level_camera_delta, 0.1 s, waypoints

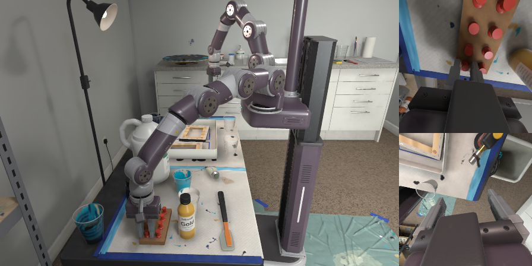R 83 408 1636, -1 100 1, -38 -1 93, 94. L -179 614 630, -1 100 0, 100 1 -6, 25. Base. Camera 648, -1 41 91, 100 2 0

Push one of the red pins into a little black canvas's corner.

R501500500499501500500 L500500500500499500475 B500500500
